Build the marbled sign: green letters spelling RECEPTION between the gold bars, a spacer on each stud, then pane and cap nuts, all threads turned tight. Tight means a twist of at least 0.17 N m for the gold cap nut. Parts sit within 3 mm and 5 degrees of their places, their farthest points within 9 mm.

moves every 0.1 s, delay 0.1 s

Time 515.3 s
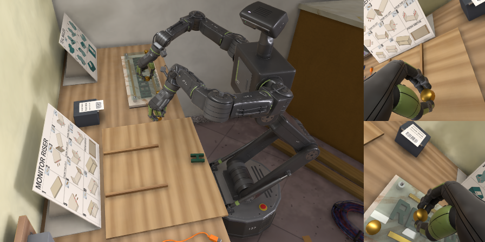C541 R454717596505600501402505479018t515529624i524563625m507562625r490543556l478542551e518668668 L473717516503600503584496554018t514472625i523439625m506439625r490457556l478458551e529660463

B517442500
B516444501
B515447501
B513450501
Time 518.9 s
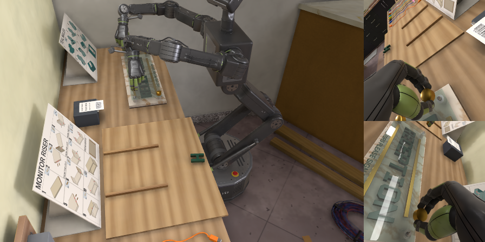C541 R417721680500600500506500400018t516529624i524563625m506561625r490543556l478542551e485676717 L441721571499600500467499594018t515472625i523439625m506439625r490457556l478458551e491658547

R497506515500475500500 L500510499499481500500
R499510510500482500500 L501514499500489500500
R500511506501490500500 L502512499500495500500
R501508502 L502508499
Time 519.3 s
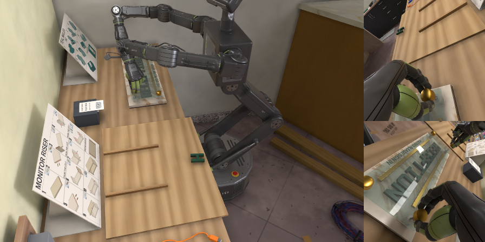C541 R415725685500600499534499406018t516529624i523563625m506561625r490543556l478542551e477678708 L441726571499600499448500586018t515472625i523439625m506439625r490457556l478458551e488665549

R502503500 L501504499
hold
hold
hold
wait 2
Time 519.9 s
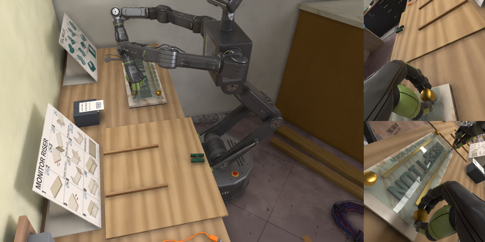C541 R416726685500600500534500406018t516529624i523563625m506561625r490543556l478542551e477679708 L441728571499600499449500586018t515472625i523439625m506439625r490457556l478458551e488666549

R502497499 L502497500
hold
Lt503483495m500504498
hold
Rt500516495m500493497
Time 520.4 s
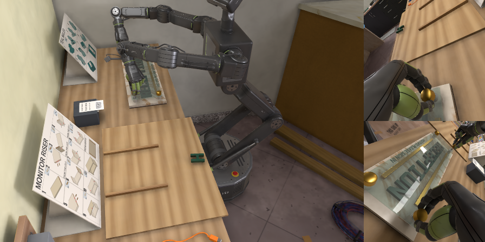C541 R416726685500600500534500406018t516529624i523563625m506561625r490543556l478542551e477679708 L441727571499600499449500586018t515472625i523439625m506439625r490457556l478458551e488666549

hold
L502499499
R502500499 L502500499501500501500
R502501498 L501502498e499506498
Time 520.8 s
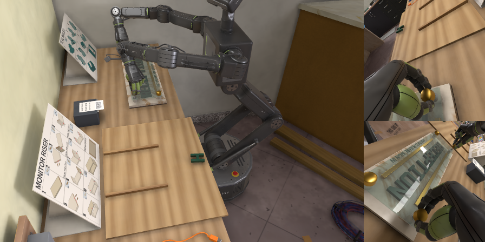C541 R416726685500600500534500406018t515529624i523563625m506562625r490543556l478542551e478679708 L441727571499600499449500586018t515472625i523439625m506439625r490457556l478458551e488666548

R501502498 L501502497501500500500e499508498
R501502499 L502503497e499506499
R501502499 L502503498501500500500e499505499
R502502499 L501502499
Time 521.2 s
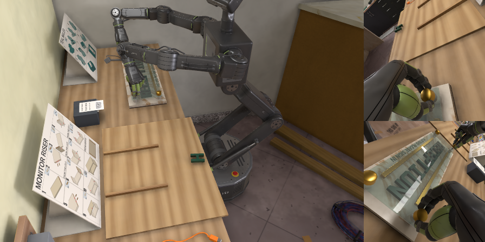C541 R415728685500600500534500406018t515529624i523563625m506562625r490543556l478542551e477679708 L441729570499600501449499586018t515472625i523439625m506439625r490457556l478458551e488668547

R502501499 L501502499
R501500499500500500500
R501501499 L502501499
R502501499 L502502499
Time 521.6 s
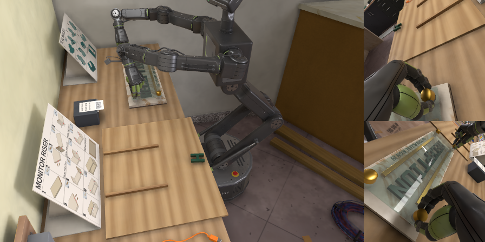C541 R415729684500600500534500406018t515529624i523563625m506562625r490543556l478542551e477680708 L441730570499600501449499586018t515472625i523439625m506439625r490457556l478458551e488669547

R502500499
L501500499
R502499499
hold
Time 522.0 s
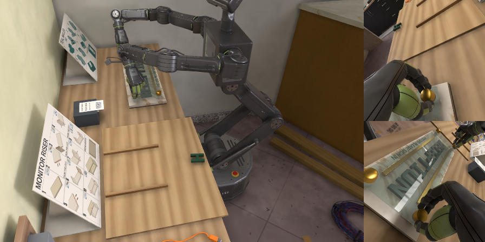C541 R415730684500600500534500406018t515529624i523563625m506562625r490543556l478542551e477680708 L441731570499600501449499586019t514472624i523439625m506438625r490457556l478458551e488669547

hold
R502498499500507500500 L501499499500507500500e500495502
R502497499500517500500i499493498 L501498500500517500500e502486500
R502497500500530500500 L501498500500530500500
R502497500500541500500 L502497500500541500500
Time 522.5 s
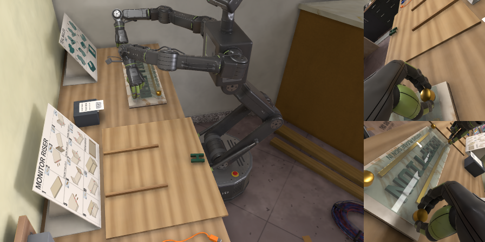C541 R415730685501600500517500402018t514529624i523563625m506562625r490543556l478542551e483680715 L441731571499600501465499594019t514472624i523439625m506438625r490457556l478458551e489665544

R502497500500548501500e538494538 L502497499500548501500e509481477
R503497499500551501500 L502498499500550500500
R503497499500547501500 L502497499500546500500
R502497499500542500500 L502497499500542500500
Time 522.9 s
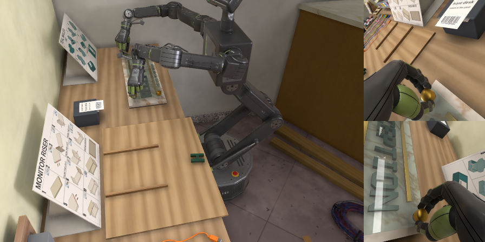C541 R416730685501600500449501414018t513530624i524563625m506563626r490543556l478542551e499679729 L441731571499600501535499594019t516472624i523438625m506438625r490457556l478458551e494658532

R502497498500540500500 L502498499500539501500
R502497498500539501500t504515496m499491497 L502498499500538501500m500504499
R502497498500539501500 L502497499500538500500
R502497498500539500500e498494498 L502498499500538500500e517500471
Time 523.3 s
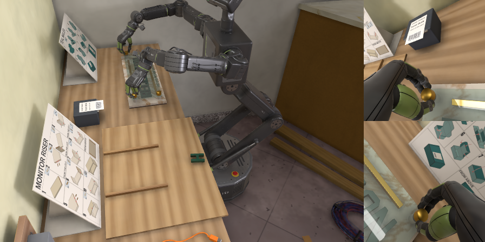C541 R416730685501600500409501458018t514530624i524563625m506563626r490543556l478542551e504678733 L441730571499600501582501557019t516472624i523438626m506438625r490457556l478458551e500657519

R502497498501540500500 L502498499501540500500
R502497498501541500500 L502498498501541500500
R502497498501543500500 L502498498501541500500e519506474
R501497498501543500500e474499481 L503498498500542500500
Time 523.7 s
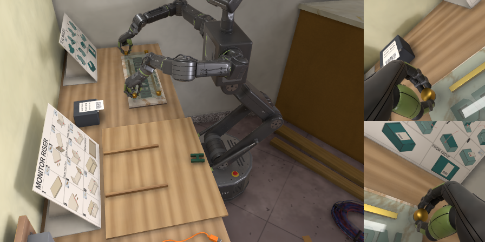C541 R416730685501600500402501517018t515530624i524564625m506563626r490543556l478542551e499676729 L441730570499600501600501500018t516471624i523438626m506438625r490457556l478458551e508659506

R501497498501539500500 L502498498500539500500t501485496i498515495
R501497498501534500500 L502498498501534500500
R501497498501532500500 L502498498501531500500
R501497498500533500500e478494478 L501498499501531500500
